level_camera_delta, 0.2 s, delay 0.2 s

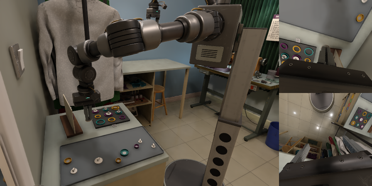R 88 16 1169, 0 100 0, -52 0 -86, 110. L -223 394 646, -1 100 0, -88 -1 -48, 4. Base. Camera 504, 1 38 92, 100 -3 0

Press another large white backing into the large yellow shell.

R500500500 L534500603500506500496 B500500500
